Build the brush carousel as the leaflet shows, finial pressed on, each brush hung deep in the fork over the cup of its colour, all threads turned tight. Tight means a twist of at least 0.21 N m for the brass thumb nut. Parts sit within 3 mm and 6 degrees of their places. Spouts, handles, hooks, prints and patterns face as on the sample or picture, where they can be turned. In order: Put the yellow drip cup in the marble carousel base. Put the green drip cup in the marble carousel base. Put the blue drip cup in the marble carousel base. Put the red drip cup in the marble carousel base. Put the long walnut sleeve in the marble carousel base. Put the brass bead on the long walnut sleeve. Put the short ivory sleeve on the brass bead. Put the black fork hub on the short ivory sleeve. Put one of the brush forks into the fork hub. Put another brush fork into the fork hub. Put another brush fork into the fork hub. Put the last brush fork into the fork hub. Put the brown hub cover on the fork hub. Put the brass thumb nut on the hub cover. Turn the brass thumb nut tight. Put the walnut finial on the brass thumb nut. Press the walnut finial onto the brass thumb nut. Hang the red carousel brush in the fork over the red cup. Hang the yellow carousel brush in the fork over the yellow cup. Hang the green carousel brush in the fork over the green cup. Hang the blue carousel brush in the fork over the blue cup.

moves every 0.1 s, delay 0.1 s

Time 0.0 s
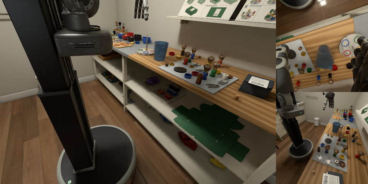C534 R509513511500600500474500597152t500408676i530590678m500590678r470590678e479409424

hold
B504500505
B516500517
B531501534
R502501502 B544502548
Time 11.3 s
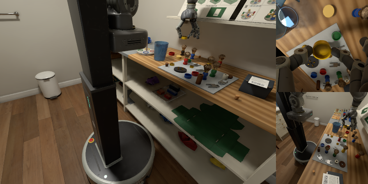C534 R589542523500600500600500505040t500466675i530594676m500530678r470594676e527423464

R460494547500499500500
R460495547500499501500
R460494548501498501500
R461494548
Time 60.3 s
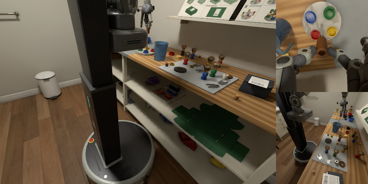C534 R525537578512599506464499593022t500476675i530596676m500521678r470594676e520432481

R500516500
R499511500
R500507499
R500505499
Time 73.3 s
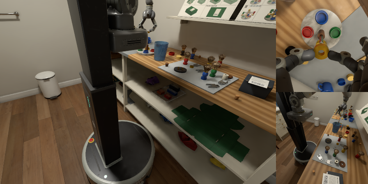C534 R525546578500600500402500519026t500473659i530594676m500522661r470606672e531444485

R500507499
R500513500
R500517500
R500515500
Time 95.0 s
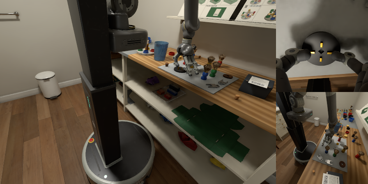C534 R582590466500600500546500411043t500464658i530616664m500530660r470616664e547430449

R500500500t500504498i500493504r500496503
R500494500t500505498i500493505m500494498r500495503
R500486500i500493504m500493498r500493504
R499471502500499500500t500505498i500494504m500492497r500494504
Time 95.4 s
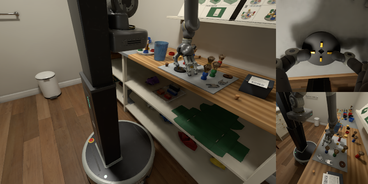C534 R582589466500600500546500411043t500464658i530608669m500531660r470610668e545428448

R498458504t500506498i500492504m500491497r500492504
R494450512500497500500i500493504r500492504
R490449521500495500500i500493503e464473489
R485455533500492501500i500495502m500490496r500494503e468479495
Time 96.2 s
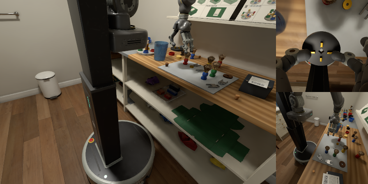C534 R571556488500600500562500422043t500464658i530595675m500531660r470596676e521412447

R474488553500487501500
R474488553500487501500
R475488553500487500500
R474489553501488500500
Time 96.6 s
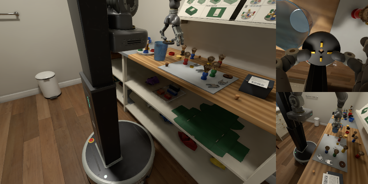C534 R559550512500600499577499436043t500464658i530595675m500530660r470596676e517413455

R474489553501488500500
R475488553500487500500
R475488552500487500500e501511521
R474488553501487501500
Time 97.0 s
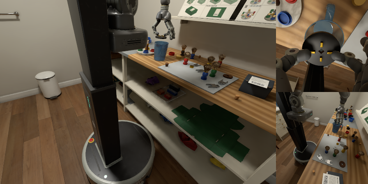C534 R547545535501600499588499452043t500464658i530595675m500530660r470596676e516417464

R475488553501487501500i500499501r500499501
R475489553501487500500
R474489552501488500500
R476489549500488500500
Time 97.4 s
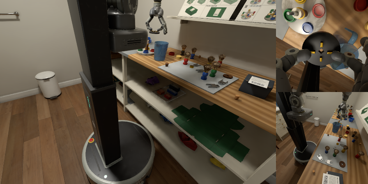C534 R535540558500600500595500470043t500464658i530595676m500530660r470595676e514425476

R479492544500489500500
R484503534501492500500
R489514523501495500500
R495517511
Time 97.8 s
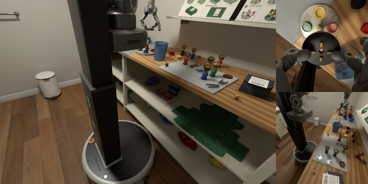C534 R527539576500600499599500484043t500464658i530595676m500530660r470595677e512434487

R499514503501499500500
R501508499
hold
hold
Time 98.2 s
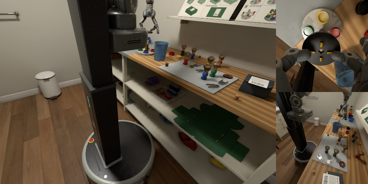C534 R526545577500600500599500486043t500464658i530595676m500530660r470595677e513436488

hold
R500502500501500499500
R500506500501500498500
R499512500501500498500
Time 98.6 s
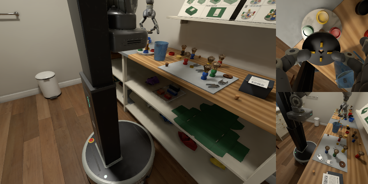C534 R526546577501600501599499486043t500464658i530595676m500530660r470595677e512435488

R500517500
R500515500
R500511500
R500507499
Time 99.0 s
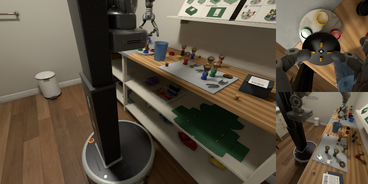C534 R526552578502600501599498486043t500464658i530595676m500530660r470595677e513438490

R500506499
R500505500
R500505500
hold
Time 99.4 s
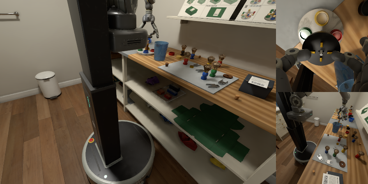C534 R526555578502600501599498486043t500464658i530595676m500530660r470595677e513439491

hold
hold
R500506500
R500512500
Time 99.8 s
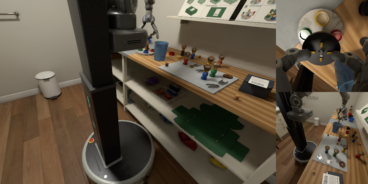C534 R526556577502600501599498486043t500464658i530595676m500530660r470595677e513439491

R500513500
R500510500
hold
hold
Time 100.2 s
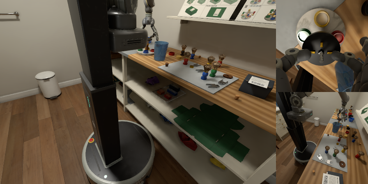C534 R526561577502600501599498486043t500464658i530595676m500530660r470595677e513441492

hold
Rt500503499m500495498
Rt500500501m500499500
Rt500499502m500502500
Rt500499501
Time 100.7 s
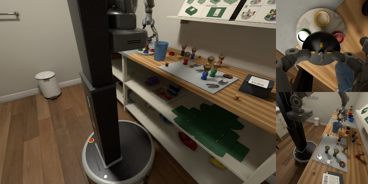C534 R526561577502600501599498486043t500464659i530595676m500530660r470595677e513441492

Rt500499501i500506497m500504500r500505497
R500499500t500500498i500516491r500516491
R500493500i500520488r500522486e503498497
R500486499t500503499i500524483m500497500r500524483
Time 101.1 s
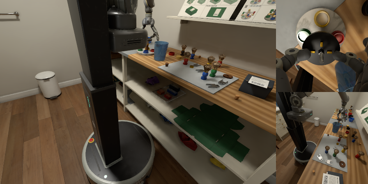C534 R526560578502600501599498486047t500464658i530608669m500534660r470609669e514441492

R503481495500501500500t500501500i500516489m500497499r500515489
R505480489500503500500t500502500i500510492m500497500r500509493
R512488477500506500500t500500499i500503498m500498499r500502498
R519497465500510500500t500503498i500495504m500494498r500496504
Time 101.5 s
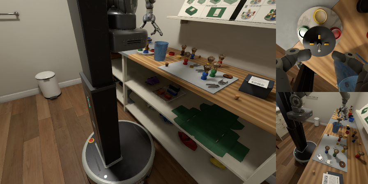C534 R529552572503600501598498481042t500465658i530624657m500531660r470624658e514434486

R524501454500513501500t500502500i500501500m500499500r500501499
R527502448500515501500m500501501
R528503446500515501500
R528503446499515500500
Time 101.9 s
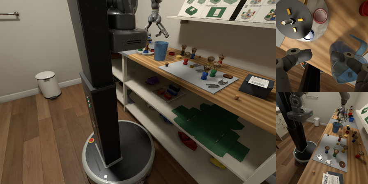C534 R540553551502600502592499460039t500467658i530624657m500530660r470624657e517425474

R528503445499516500500m500501500
R527503446500516501500e507486472
R528503446500516501500e507488473
R529503446499515500500e505489476
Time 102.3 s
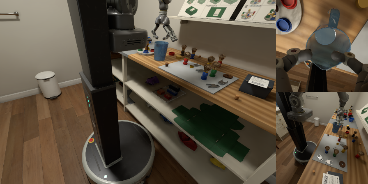C534 R553555527502600502579500439040t500467658i530624657m500531660r470625657e519418462

R528502446499515500500
R528502446499516500500
R528503445500516500500
R528503445500515501500
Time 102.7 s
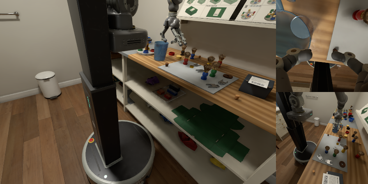C534 R566556503502600501562500422040t500467658i530624657m500531660r470625657e521414452

R527503446499515501500
R528503446499516500500
R528503447500516500500
R528503446500515500500
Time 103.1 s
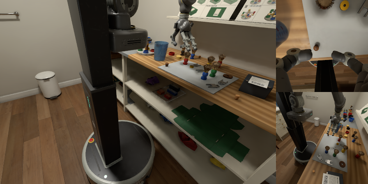C534 R579557479501600501542501409040t500467658i530624657m500531660r470625657e525413444

R528503446499515500500
R528503446499516500500e513503481
R528503446499516500500
R528503445500516500500
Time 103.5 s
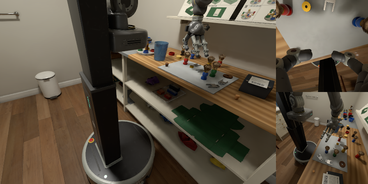C534 R592559456500600500519500402040t500467658i530624657m500531660r470625657e531414435

R528503446500515500500
R528503446499515500500
R528503447499516500500
R527503447500516500500
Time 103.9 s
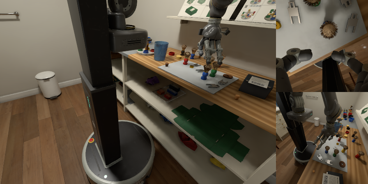C534 R604560432500600500495500400040t500467658i530624657m500531660r470625657e538418428

R527504448500515499500
R524508452499513500500e519514482
R518519464499510500500
R512531478500507499500
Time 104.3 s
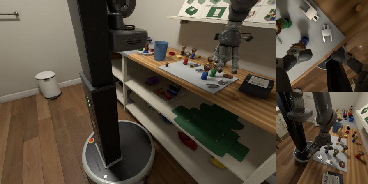C534 R615565412499600500475500403040t500467658i530625657m500531660r470625657e548424421

R506540490
R502543497
R500534500
R499521501
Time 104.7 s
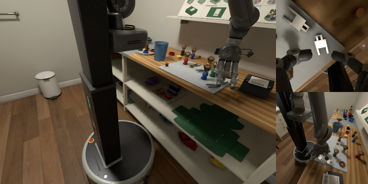C534 R617582409500600501472500404040t500467658i530625657m500531660r470625657e557434419

R499508501
R499502501499500500500
hold
R500500501500500500500
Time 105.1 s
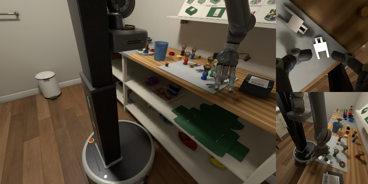C534 R617584409500600500472500404040t500467658i530625657m500531660r470625657e558436420

R500500500
R500504500
R500509501
R501516502
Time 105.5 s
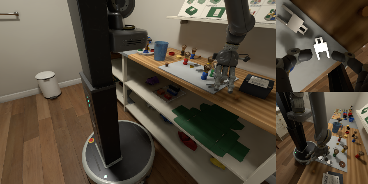C534 R617586409500600500472500404040t500467658i530625657m500531660r470625657e559437420

R501519501
R500516500
R500510500
R500504500
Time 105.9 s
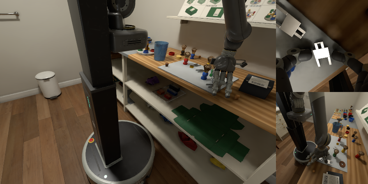C534 R617593410500600500472500404040t500467658i530625657m500531660r470625657e563441420

hold
hold
Rt500505500m500496500
Rt500506500m500495500
hold
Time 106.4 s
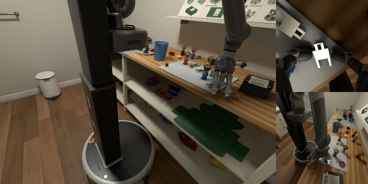C534 R617593410500600500472500404037t500469658i530625657m500529660r470625657e563442420

Rm500495500
Rt500498500m500499500
Rt500500499i500498502m500496499r500497502
Rt500502498i500493506m500494497r500493506
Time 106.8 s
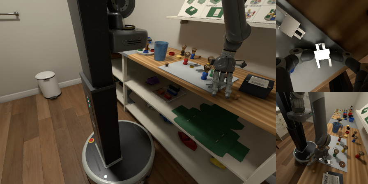C534 R617593409500600500472500404032t500471658i530625657m500526660r470625657e563441420

Rt500503498m500494497r500493506
Rt500505498i500492506m500492497r500492506
Ri500492506m500494498r500492506
Rt500505499i500492506r500492506
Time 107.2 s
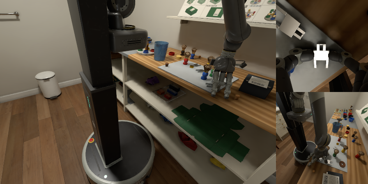C534 R617593410500600500472500404028t500471657i530616664m500523659r470616664e563442420

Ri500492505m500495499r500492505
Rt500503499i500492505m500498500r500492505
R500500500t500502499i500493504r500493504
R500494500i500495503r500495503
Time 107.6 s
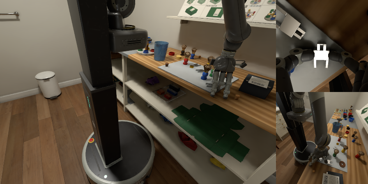C534 R617593410500600500472500404028t500472658i530607670m500524659r470606670e563441420

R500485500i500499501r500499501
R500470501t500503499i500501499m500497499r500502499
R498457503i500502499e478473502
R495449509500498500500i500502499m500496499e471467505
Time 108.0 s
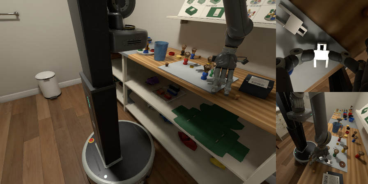C534 R617583410500600500472500404028t500472658i530604671m500524660r470605671e556433420

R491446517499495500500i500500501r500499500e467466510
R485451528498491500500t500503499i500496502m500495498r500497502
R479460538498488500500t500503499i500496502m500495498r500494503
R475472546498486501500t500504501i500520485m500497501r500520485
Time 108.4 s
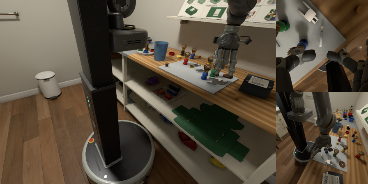C534 R611561419502600498482499402020t500475657i530603672m500519658r470604672e541419426

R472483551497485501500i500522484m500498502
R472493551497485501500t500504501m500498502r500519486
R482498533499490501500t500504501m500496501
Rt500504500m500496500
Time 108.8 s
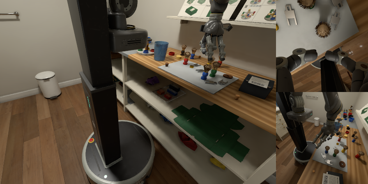C534 R599555440502600495503495400013t500479658i530623658m500516660r470623658e531414434

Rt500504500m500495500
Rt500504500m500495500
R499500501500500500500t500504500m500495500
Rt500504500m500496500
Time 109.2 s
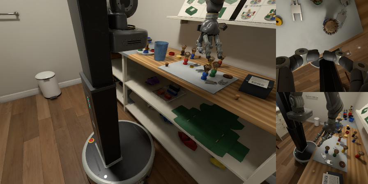C534 R599555440502600495504495400003t500483658i530624657m500510660r470624657e531414434

Rt500505500m500497500
Rt500500499m500504500
R502498498500501500500t500491499m500513500
R505495494500502500500t500482500m500521500
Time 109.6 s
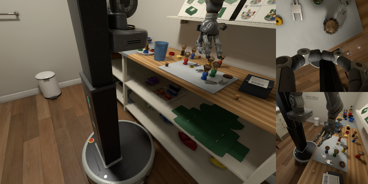C534 R599555440502600495504495400000t500486658i530624657m500510660r470624657e531414434

R512489487501505500500
R519484479502508500500t500489501
R526481472502511500500t500495500
R530481468502512501500
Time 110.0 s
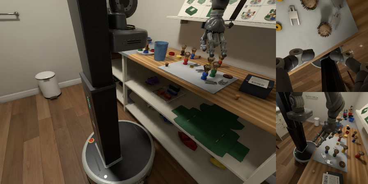C534 R605549434501600497495497400035t500470658i530624657m500529660r470624657e532414430

R528492469502511501500
R523507474502509500500
R516526483502507500500
R510541490501504500500
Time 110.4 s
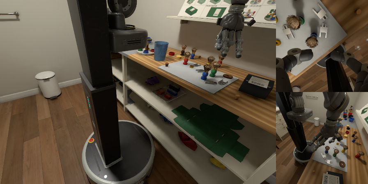C534 R617549421500600500479500402037t500468658i530625657m500529660r470624657e541419427

R505552495500502500500
R501556499e528525497
R499552501
R499545500
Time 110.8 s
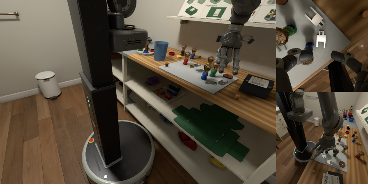C534 R619571420499600500476500403037t500468658i530625657m500529660r470624657e554431426

R499533501
R499521501
R499510500
hold
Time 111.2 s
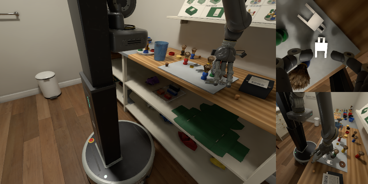C534 R619584420499600500476500403037t500468658i530625657m500529660r470624657e559437426

hold
R500500501
hold
hold
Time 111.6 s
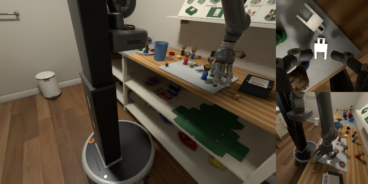C534 R619584420500600500476500403037t500468658i530625657m500529660r470624657e559437426

R499504500
R499509500
R500515500
R500518501
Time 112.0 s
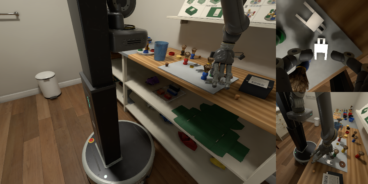C534 R619587420500600500476500403037t500468658i530625657m500529660r470624657e561439426

R499516501500500499500
R500510500
hold
R500501500
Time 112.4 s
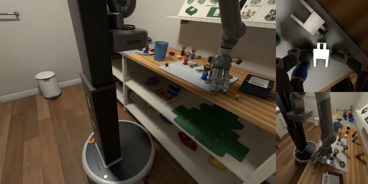C534 R618593420500600500476500403037t500468658i530625657m500529660r470624657e563442426

hold
Rt500508500m500495500
hold
Rm500495500
Rt500499499m500499499
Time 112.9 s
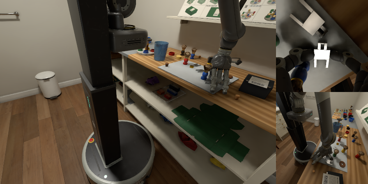C534 R618593420500600500476500403030t500473658i530625657m500527661r470624657e563442426

Rt500500499i500498502m500495498r500498502
Rt500501498i500495505m500494497r500495504
Ri500493506r500494505
Rt500503499i500492506r500493506
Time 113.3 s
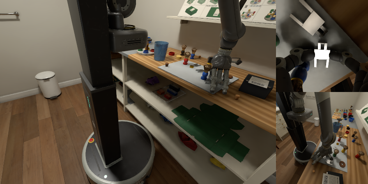C534 R618593420500600500476500403028t500473658i530621661m500525659r470620660e563442426

Ri500494504m500496499r500494505
Ri500493505r500493505
Ri500493505r500492505
R500497500
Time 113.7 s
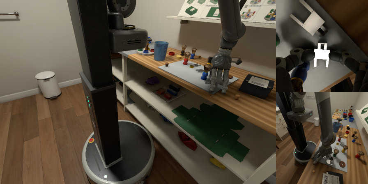C534 R618593420500600500476500403028t500473658i530612667m500525659r470614665e563442426

R501490500
R500478501t500504499i500497501m500495499r500495503
R499462502500499500500t500504498i500496502m500494498r500495503
R496450506500498500500t500505498i500494503m500493498r500495503
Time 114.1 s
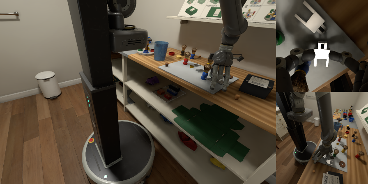C534 R618586420500600500477500403028t500473658i530607670m500525660r470608669e561439426

R492444513499496500500i500494504m500492497r500494504e467465505
R485447523498492500500i500493504r500494504
R479455534498489500500i500493504r500493504
R474467544498487501500i500494503r500493503
